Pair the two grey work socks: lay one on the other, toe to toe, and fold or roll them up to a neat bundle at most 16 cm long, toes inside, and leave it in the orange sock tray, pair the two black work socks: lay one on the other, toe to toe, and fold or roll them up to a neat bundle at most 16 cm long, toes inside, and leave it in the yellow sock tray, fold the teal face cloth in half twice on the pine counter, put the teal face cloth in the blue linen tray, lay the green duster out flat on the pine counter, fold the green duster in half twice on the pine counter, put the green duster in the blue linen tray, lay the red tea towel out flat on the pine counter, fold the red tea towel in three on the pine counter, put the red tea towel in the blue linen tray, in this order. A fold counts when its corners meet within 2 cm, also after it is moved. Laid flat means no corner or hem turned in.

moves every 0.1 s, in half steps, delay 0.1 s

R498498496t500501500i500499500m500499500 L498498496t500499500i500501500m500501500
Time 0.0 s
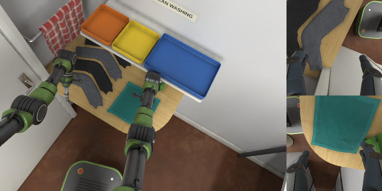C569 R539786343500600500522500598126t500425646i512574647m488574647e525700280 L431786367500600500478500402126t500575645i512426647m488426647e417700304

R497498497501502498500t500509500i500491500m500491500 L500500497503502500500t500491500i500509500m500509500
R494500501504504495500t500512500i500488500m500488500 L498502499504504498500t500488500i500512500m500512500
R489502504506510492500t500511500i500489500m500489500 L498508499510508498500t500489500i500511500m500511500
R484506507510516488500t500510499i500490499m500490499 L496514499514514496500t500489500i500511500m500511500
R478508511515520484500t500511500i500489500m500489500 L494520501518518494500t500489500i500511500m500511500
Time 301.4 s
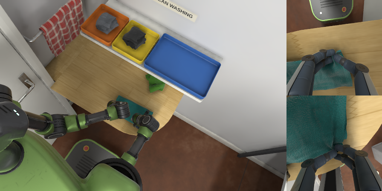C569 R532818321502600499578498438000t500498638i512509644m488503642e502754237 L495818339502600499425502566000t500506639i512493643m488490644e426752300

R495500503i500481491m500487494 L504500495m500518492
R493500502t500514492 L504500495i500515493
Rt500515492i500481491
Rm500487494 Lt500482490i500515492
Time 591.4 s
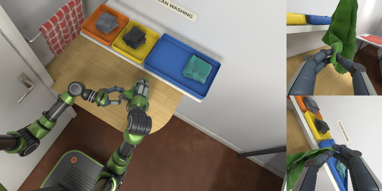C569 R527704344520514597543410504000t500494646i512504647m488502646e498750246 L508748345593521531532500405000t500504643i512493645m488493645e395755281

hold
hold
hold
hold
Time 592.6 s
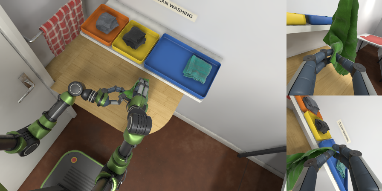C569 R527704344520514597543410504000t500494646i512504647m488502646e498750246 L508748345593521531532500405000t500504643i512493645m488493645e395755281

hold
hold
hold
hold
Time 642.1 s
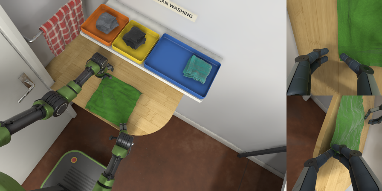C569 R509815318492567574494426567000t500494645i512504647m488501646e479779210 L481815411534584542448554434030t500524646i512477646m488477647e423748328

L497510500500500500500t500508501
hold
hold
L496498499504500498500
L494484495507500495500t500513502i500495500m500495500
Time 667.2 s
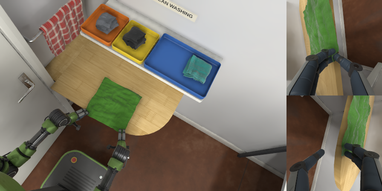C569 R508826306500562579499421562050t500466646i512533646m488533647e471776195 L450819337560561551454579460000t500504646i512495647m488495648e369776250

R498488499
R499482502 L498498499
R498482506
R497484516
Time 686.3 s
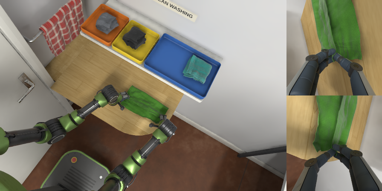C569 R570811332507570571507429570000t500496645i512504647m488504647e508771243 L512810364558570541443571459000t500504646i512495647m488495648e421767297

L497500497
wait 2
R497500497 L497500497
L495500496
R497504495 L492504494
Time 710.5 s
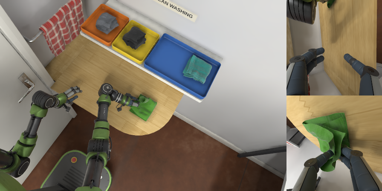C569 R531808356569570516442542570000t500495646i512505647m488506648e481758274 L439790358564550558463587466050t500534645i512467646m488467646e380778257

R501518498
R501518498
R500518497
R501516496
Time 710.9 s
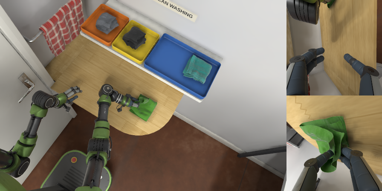C569 R531811356569570516442542570000t500495646i512505647m488506648e481757276 L439790358564550558463587466050t500534645i512467646m488467646e380778257

R501512496
R503508497
hold
R500502497
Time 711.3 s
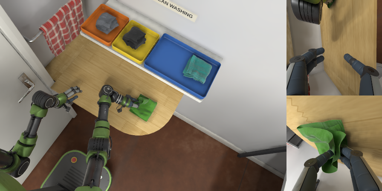C569 R531813356569570516442542570000t500495646i512505647m488506648e481757276 L439790358564550558463587466050t500534645i512467646m488467646e380778257

hold
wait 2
R503496497
R503492497
R505488497
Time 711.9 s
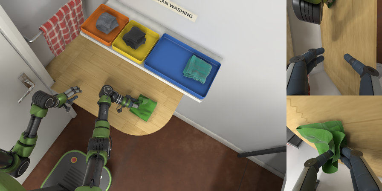C569 R531813356569570516442542570000t500495646i512505647m488506648e481757276 L439790358564550558463587466050t500534645i512467646m488467646e380778257

R507486495
R509486492
R510486490
R514490489
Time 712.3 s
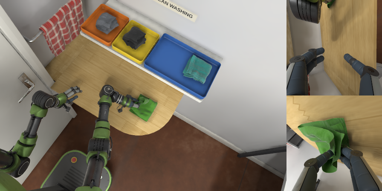C569 R532812355569570516441542569000t500495646i512505647m488506648e482758274 L439790358564550558463587466050t500534645i512467646m488467646e380778257

R519494487
R517498488
R513500490
R508506494
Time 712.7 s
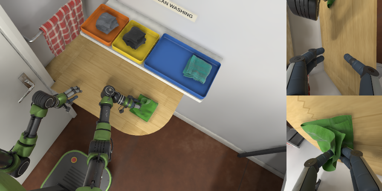C569 R534811354569570516441542569000t500495646i512505647m488506648e483759273 L439790358564550558463587466050t500534645i512467646m488467646e380778257

R504510495
R500512497
R498510499
R498506499
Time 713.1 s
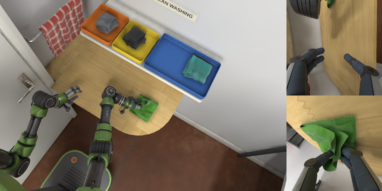C569 R535812353569570516442542570000t500495646i512505647m488506648e483760273 L439790358564550558463587466050t500534645i512467646m488467646e380778257

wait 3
Rt500517491i500486493
R501498496t500512494i500490495m500488494
R501496496t500500498i500500498m500499497
Rt500497500i500502499m500501499
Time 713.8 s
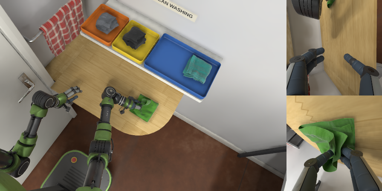C569 R535813353569570516442542570000t500494646i512505647m488506648e483759273 L439790358564550558463587466050t500534645i512467646m488467646e380778257

R501496496t500489500i500510499m500509499
R499496494t500493501i500506500m500505500
R499494494t500490500i500509500m500510500
Rt500496500i500504500m500504500
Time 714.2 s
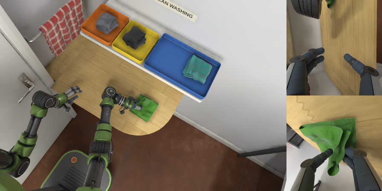C569 R535813353569570516442542570009t500486646i512512646m488512647e483760272 L439790358564550558463587466050t500534645i512467646m488467646e380778257

R497494497t500495500i500506500m500506500
R495494496t500496500m500504500
R493494497t500496500i500505500m500505500
R493494497t500496500i500504500m500504500
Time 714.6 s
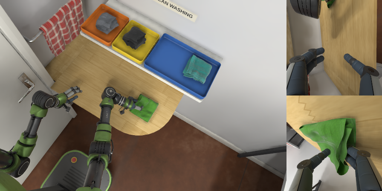C569 R535812353569570516442542569021t500480645i512518646m488518647e483760272 L439790358564550558463587466050t500534645i512467646m488467646e380778257

R491494498t500496500i500504500m500504500
R491494498t500496500i500504500m500504500
R491492498t500497500i500504500m500504500
R490492497t500496500i500504500m500504500
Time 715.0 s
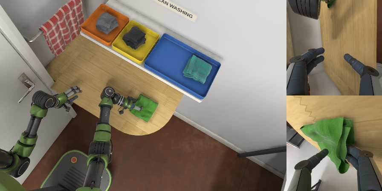C569 R533811353569570516442542569030t500475646i512523646m488523647e482760272 L439790358564550558463587466050t500534645i512467646m488467646e380778257

R487490497t500496500i500504500m500504500
R483490499i500503500
R477488502
R475488505
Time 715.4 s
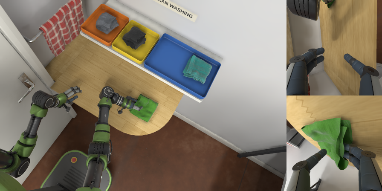C569 R531810353569570516442542570039t500471646i512527646m488527647e481761271 L439790358564550558463587466050t500534645i512467646m488467646e380778257

R472488509
R471488507
R471486507
R472482506
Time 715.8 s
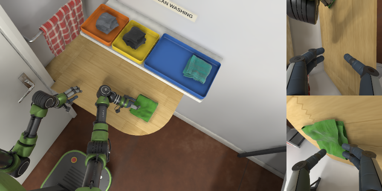C569 R527809354569570516442542570039t500471646i512528646m488528647e479760273 L439790358564550558463587466050t500534645i512467646m488467646e380778257

R473480504
R473480504
R473480504
R475480505
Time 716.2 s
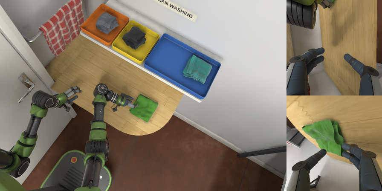C569 R523806355569570516442542569039t500471646i512528646m488528647e478759273 L439790358564550558463587466050t500534645i512467646m488467646e380778257

R482484503
hold
hold
R500498497
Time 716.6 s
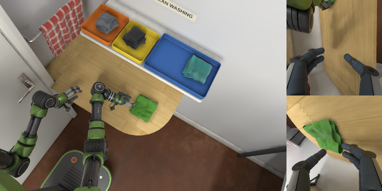C569 R520804356569570516442542569039t500471646i512528646m488528647e477758274 L439790358564550558463587466050t500534645i512467646m488467646e380778257

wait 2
R500494497 L500494497
R500482497e500484503 L500482497e500486503
R500466497e500466503 L501464498e500468503
R500446497e500450503 L501446498e502452504
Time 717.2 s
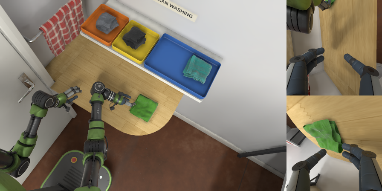C569 R520802356569570516442542570039t500471646i512528646m488528647e477757274 L439788358564550558463586466050t500534645i512467646m488467646e380777258

R500432497e500444500 L501432498e502444507
R500430497e500442500 L500430497e502442507
R503436497e502440501 L500436497e502442504
R503440497e500440503 L500440497e502442501
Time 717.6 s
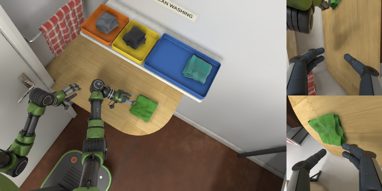C569 R520793356569570516441542569039t500471646i512528646m488528647e477748274 L439779358564550558463587466050t500534645i512467646m488467646e380768258

R503442497e500440503 L500442497e500442500
R500444497e500440503 L500444497e500442500
R500452497e499438504 L500454497e498442496
Re499454504 L501470498e498458496
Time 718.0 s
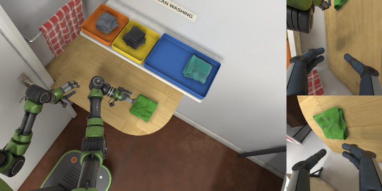C569 R520785356569570516442542569039t500471646i512528646m488528647e477741274 L439771358564550558463587466050t500534645i512467646m488467646e380761258

hold
hold
hold
hold
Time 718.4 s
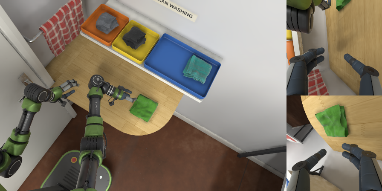C569 R520781356569570516442542569039t500471646i512528646m488528647e477736274 L439767359564550558463587466050t500534645i512467646m488467646e380756257

R501500496503502503500 L501496496
R502504494508506506500
R505510491512510510500
R507516488517516517500 L500498497
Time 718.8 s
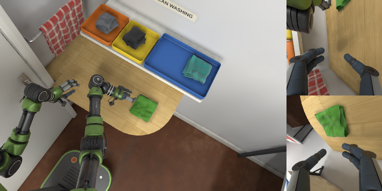C569 R520782356568571516442539571039t500471646i512528646m488528647e477736274 L439767358564550558463587466050t500534645i512467646m488467646e380756257

R507522485522520520500
R508524484525522523500
R508526484528524526500
R510526482529524528500
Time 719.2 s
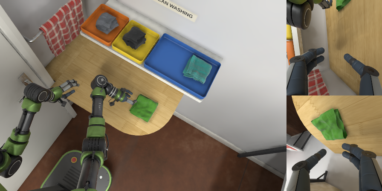C569 R521786354562576518446525581039t500471646i512528646m488528647e479738272 L439767358564550558463586466050t500534645i512467646m488467646e380756257

R510528482529526528500
R510528482529526528500
R508526484529526528500
R507526485530526527500
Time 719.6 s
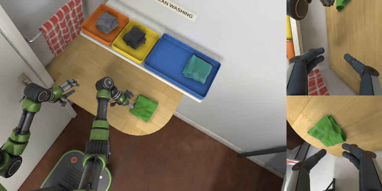C569 R522790352553582522456504590039t500471646i512528646m488528647e483740268 L439767358564550558463587466050t500534645i512467646m488467646e380756257

R508526484530526527500
R507526485530524527500
R508524484529524528500
R509524486529524528500
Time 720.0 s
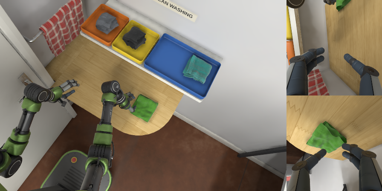C569 R523795350545585529469484594039t500471646i512528646m488528647e485743263 L439767358564550558463587466050t500534645i512467646m488467646e380756257

R509524486529526528500
R506524487530526527500
R506524487530526527500
R506524487530524527500
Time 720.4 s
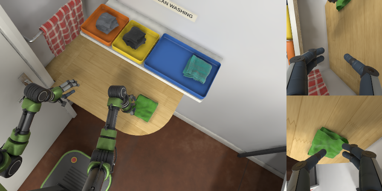C569 R524799348536586537486466593039t500471646i512528646m488528647e488746258 L439767358564550558463586466050t500534645i512467646m488467646e380756257

R506522487529524528500
R506522487529524528500
R504522488530526527500
R504522488530526527500
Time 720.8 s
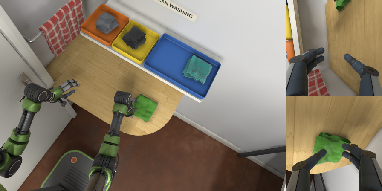C569 R525803347529584545504451587039t500471646i512528646m488528647e490749252 L439767358564550558463587466050t500534645i512467646m488467646e380756257

R503520490528524526500
R505518491525520523500
R503514493520516519500
R502510494514512514500
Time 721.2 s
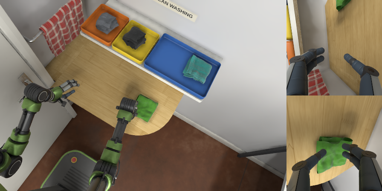C569 R525805346525581553521442579039t500471646i512528646m488528647e490751247 L439767358564550558463587466050t500534645i512467646m488467646e380756257

R501506496508508509500
R500500497505504504500
hold
hold
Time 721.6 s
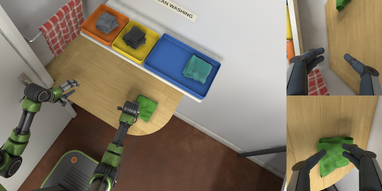C569 R526807345523579557528439574039t500471646i512528646m488528647e491751244 L439767358564550558463586466050t500534645i512467646m488467646e380756257

hold
hold
R496516502
R495532503
R496538505
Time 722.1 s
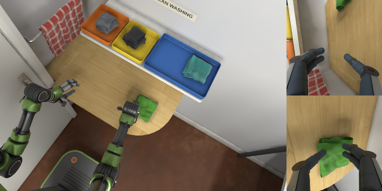C569 R525808345523579557529439574039t500471646i512528646m488528647e490751245 L439767358564550558463587466050t500534645i512467646m488467646e380756257

R497536503
R499526502
R498520499
hold
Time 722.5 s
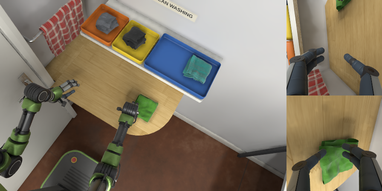C569 R525813346523579557529439574039t500471646i512528646m488528647e491751245 L439767358564550558463586466050t500534645i512467646m488467646e380756257

hold
R497502500
R495502503t500499500
R492500506
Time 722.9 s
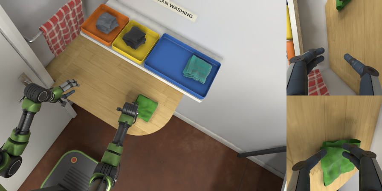C569 R525814346523579557529439574038t500472645i512528646m488528647e491751246 L439767358564550558463587466050t500534645i512467646m488467646e380756257

R490500510t500498500
R490500510
R491500508t500497501
R495500506
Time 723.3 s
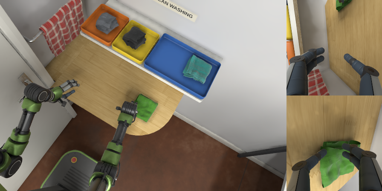C569 R523814348523579557529439574038t500472645i512528646m488528647e490751247 L439767358564550558463586466050t500534645i512467646m488467646e380756257

hold
R499500502t500496501
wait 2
R498494499499502502500t500496501
R500486500499506502500
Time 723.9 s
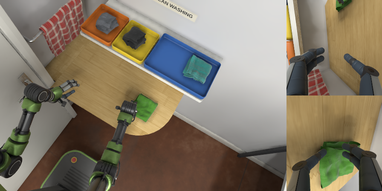C569 R523814348523579557529439574039t500472645i512528646m488528647e491750247 L439767358564550558463587466050t500534645i512467646m488467646e380756257

R502476501496508502500t500496501
R503468503496510502500
R510460510t500501499
R516458518t500502499
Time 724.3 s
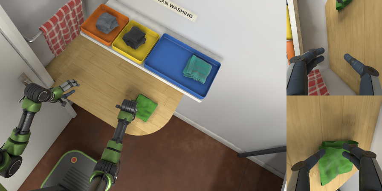C569 R523812349524580555532440574042t500468646i512528646m488528647e491750248 L439767358564550558463586466050t500534645i512467646m488467646e380756257

R523460529t500502499
R528462536
R528468538t500501500
R528472541
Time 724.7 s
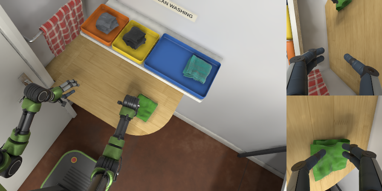C569 R526806353525581554533441574040t500470645i512528646m488528647e493748253 L439767358564550558463587466050t500534645i512467646m488467646e380756257

R528478541
R530480542
R528484538
R525488536
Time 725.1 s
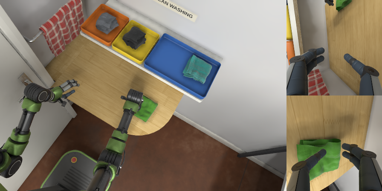C569 R531802359525581554533441574040t500471645i512528646m488528647e496744260 L439767358564550558463586466050t500534645i512467646m488467646e380756257

R520492529
R517494524
R510498516
R507500511
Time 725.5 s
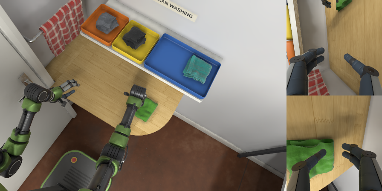C569 R535801365525581554533441574040t500471645i512528646m488528647e499739267 L439767358564550558463586466050t500534645i512467646m488467646e380756257

R505502509
R507504511
R508508512
R510510513
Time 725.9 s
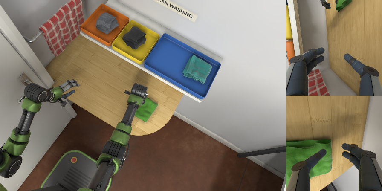C569 R536801367525581554533441574040t500471645i512528646m488528647e500737269 L439767358564550558463587466050t500534645i512467646m488467646e380756257

R510510513
R509512515
R508514512
R509514515
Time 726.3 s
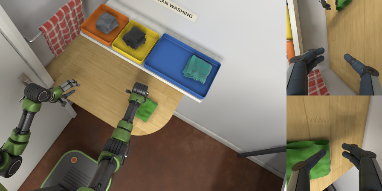C569 R537804370525581554533441574040t500471645i512528646m488528647e501735272 L439767358564550558463586466050t500534645i512467646m488467646e380756257

R508514512
R509514515
R509514515
R509514515
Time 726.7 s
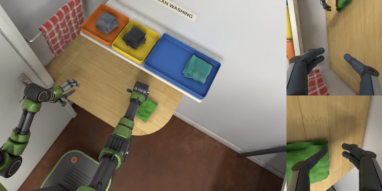C569 R538806372525581554533441574040t500471645i512528646m488528647e502731276 L439767358564550558463587466050t500534645i512467646m488467646e380756257

R507512513
R507510511
R505506509
R503504505
